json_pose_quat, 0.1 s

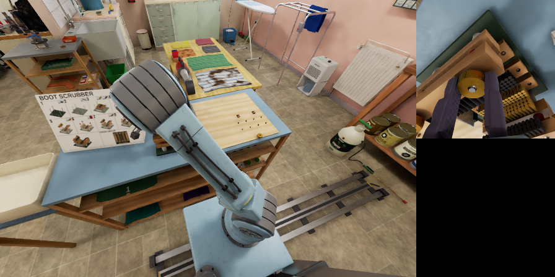R 510 251 144, 0 0 -100, 53 85 0, 27. Base. Head -19 52. Camera 12 160 665, 59 -20 -78, -32 -95 0
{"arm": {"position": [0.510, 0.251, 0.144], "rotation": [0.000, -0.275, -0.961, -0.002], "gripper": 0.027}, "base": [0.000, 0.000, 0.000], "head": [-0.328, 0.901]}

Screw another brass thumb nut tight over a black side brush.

{"arm": {"position": [0.516, 0.246, 0.144], "rotation": [0.000, -0.488, -0.873, -0.002], "gripper": 0.000}}
